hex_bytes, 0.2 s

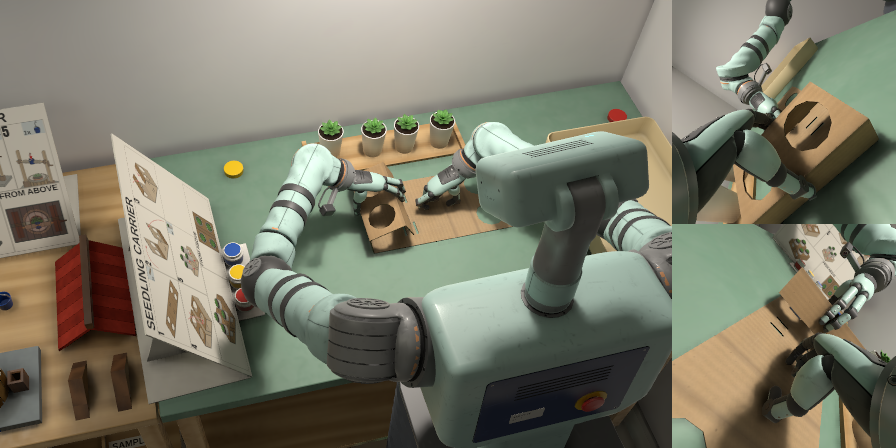R 236 1363 1036, 0 100 0, -97 0 -23, 23, tips 14 15 90, 13 64 91, 5 37 62. L 104 1313 1004, 23 97 5, -95 24 -22, 81, tips 13 6 104, 18 -90 103, 4 -91 103. Base. Camera 1363, 1 81 59, 100 -1 0

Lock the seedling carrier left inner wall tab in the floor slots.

800800800800800800B058008008008008008008008008008037AD85163A8057FF2228077B981480784A827800851823800800800
